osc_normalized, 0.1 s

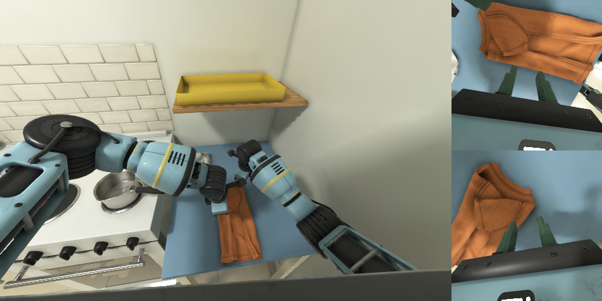R 541 -106 887, 13 1 -99, 83 -54 10, 38. L 406 -5 914, 20 -10 -97, -98 -9 -20, 37. Base. Head -3 40. Camera 101 -4 1449, 76 -4 -64, -5 -100 0

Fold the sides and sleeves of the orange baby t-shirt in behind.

[0.012, 0.003, -0.007, 0.013, 0.001, 0.098, 0.32, 0.050, 0.003, -0.011, 0.001, 0.009, 0.000, 0.32, 0.000, 0.000, 0.000, 0.000, 0.000]
